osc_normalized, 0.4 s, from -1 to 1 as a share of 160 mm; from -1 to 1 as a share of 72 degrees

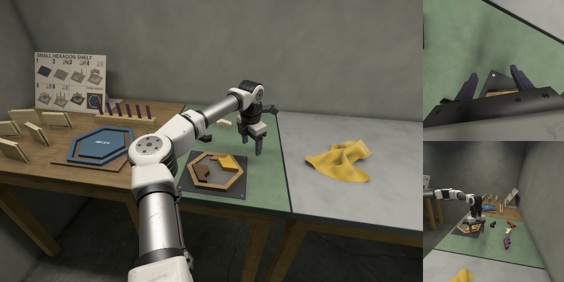R 809 -318 61, 4 -16 -99, -97 -23 0, 71. Base. Camera 255 -21 530, 78 -20 -59, -25 -97 0

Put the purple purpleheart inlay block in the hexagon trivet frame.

[0.107, -0.344, -0.010, 0.111, -0.003, -0.332, -0.30, 0.000, 0.000, 0.000]
